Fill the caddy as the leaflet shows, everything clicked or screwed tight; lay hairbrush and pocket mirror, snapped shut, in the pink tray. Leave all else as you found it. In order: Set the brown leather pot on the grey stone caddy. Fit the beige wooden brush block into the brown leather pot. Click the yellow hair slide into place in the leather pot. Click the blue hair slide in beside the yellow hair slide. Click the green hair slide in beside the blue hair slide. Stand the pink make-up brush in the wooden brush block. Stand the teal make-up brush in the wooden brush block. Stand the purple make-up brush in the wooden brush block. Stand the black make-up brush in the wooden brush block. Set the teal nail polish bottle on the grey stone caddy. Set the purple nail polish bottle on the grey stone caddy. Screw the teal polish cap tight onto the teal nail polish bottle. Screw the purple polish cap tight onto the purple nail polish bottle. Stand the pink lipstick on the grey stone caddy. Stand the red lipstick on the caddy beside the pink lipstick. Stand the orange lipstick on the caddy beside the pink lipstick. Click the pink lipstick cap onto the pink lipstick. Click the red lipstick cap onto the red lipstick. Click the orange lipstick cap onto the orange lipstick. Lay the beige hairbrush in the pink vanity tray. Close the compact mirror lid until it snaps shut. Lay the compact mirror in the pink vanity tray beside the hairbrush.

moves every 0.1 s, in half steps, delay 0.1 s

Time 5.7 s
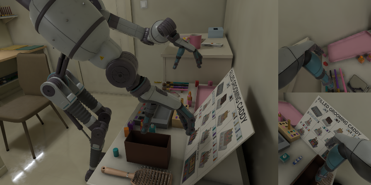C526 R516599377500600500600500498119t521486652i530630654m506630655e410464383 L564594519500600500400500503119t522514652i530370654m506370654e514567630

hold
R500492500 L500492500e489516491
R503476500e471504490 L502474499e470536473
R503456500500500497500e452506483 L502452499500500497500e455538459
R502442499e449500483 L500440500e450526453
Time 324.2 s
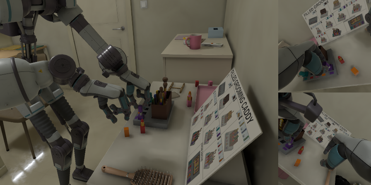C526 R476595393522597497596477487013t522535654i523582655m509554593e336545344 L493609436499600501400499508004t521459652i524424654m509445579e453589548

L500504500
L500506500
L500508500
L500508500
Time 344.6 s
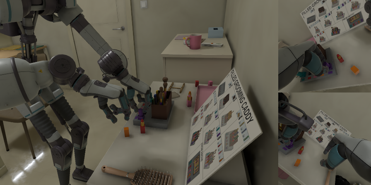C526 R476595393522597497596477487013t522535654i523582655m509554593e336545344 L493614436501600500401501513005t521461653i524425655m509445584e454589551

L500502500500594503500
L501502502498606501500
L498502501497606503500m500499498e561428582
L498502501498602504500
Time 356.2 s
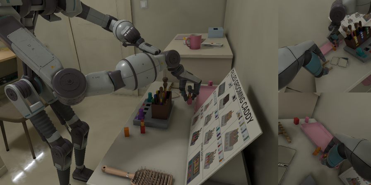C526 R557618469500600500600500510004t521541653i524576655m509554580e432570409 L518596521520598490414522546014t521466653i523418654m509446592e439539646

R492400499500494500500e513470476
R485392497500490500500e514464470
R475388492501486502500
R465392493500480503500
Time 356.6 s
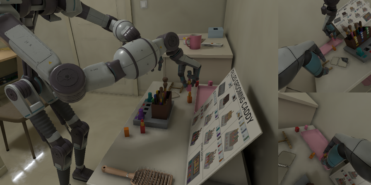C526 R555597468501600500599499515004t521541653i524576655m509555579e434564403 L518596521520598490414522546014t521466653i523418654m509446592e439539646

R454396489500474503500
R446402488500468503500
R437412485501464502500
R433422483501462502500
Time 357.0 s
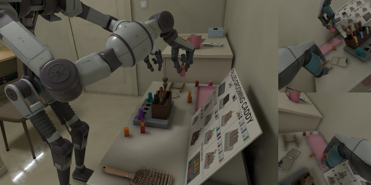C526 R545577466501600499594499534004t521541653i524576655m509555579e433558394 L518596521520598490414522546014t521466653i523418654m509446592e439539646

R432442484501460504500
R432464484501460504500e476480450
R432492484501460504500
R430514483501460502500
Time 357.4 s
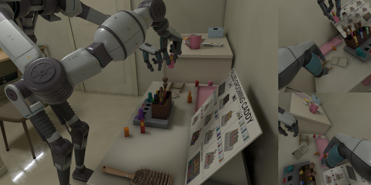C526 R531566463501600499581500558004t521541653i524576655m509555579e429553383 L518596521519598490414522546014t521466653i523418654m509446592e439539646

R430538483501460502500
R430558483503460503500
R432578484501462504500
R435590485500462503500
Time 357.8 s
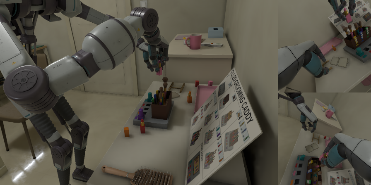C526 R517575460501600500562500578004t521541653i524576655m509555579e419556375 L518596521520598490414522546014t521466653i523418654m509446592e439539646

R439596486500464503500
R443594488501468502500
R454590489501474502500
R465584493501482502500
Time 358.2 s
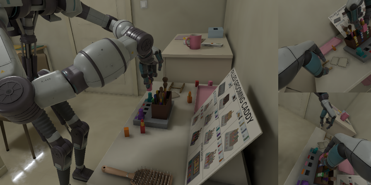C526 R504594457501600499541500591004t521541653i524576655m509555579e407562371 L518596521520598490414522546014t521466653i523418654m509446592e439539646

R481574496501488502500
R489568496
R494556500498496501500
R497544500
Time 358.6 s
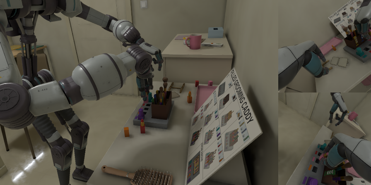C526 R501609456500600500534500594004t521541653i524576655m509555579e401567371 L518596521520598490414522546014t521466653i523418654m509446592e439539646

R500524500500500500500
R500512500
hold
hold
